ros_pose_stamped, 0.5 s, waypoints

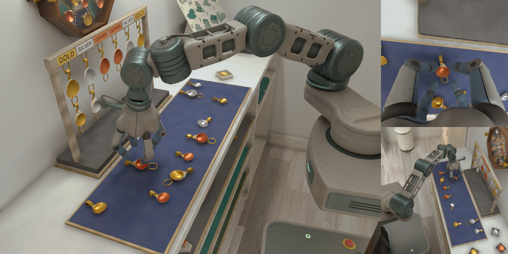R 615 126 69, 15 -10 -98, -71 -70 -4, 48, tips 0 -33 157, 33 0 158, 0 33 158, -34 0 158. Base. Camera 287 772 631, 22 -79 -57, -97 -26 -2
pose: {position: {x: 0.6155, y: 0.1262, z: 0.0691}, orientation: {x: 0.918, y: -0.387, z: 0.091, w: 0.017}}
gripper: {position: 0.0478}
thumb: {thumb_x: 0.0000, thumb_y: -0.0335, thumb_z: 0.1575}
index: {index_x: 0.0334, index_y: 0.0000, index_z: 0.1578}
middle: {middle_x: 0.0000, middle_y: 0.0333, middle_z: 0.1577}
ring: {ring_x: -0.0337, ring_y: 0.0000, ring_z: 0.1578}
base: {forward: 0.0000, left: 0.0000, turn_left: 0.000}

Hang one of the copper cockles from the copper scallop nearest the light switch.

pose: {position: {x: 0.6130, y: 0.1276, z: 0.0551}, orientation: {x: 0.922, y: -0.382, z: 0.057, w: 0.027}}
gripper: {position: 0.0479}
index: {index_x: 0.0334, index_y: 0.0000, index_z: 0.1577}
middle: {middle_x: 0.0000, middle_y: 0.0339, middle_z: 0.1576}
ring: {ring_x: -0.0337, ring_y: 0.0000, ring_z: 0.1577}
base: {forward: 0.0001, left: 0.0000, turn_left: -0.001}
